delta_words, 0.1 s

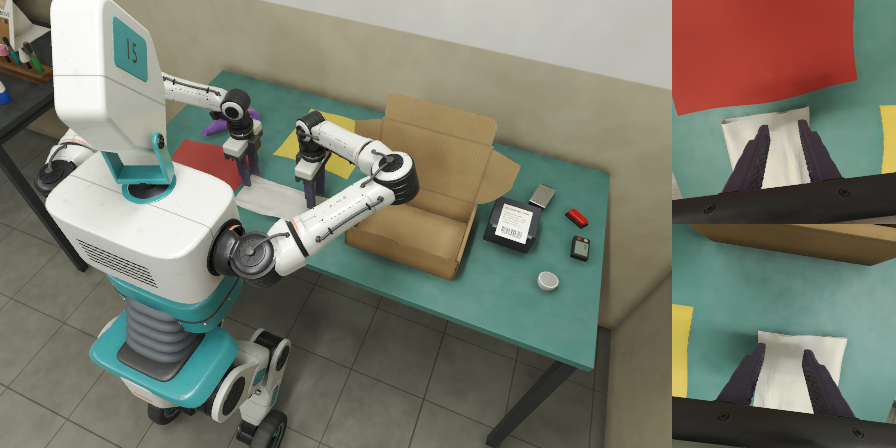R -52 979 895, 1 100 2, -40 2 -92, 50. L -245 980 979, 1 100 2, 39 -2 92, 39. Base. Camera 1018, 0 77 63, 100 -1 0

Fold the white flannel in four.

R up 2 near 1 ccw 2 L left 1 up 2 away 1 B500500500
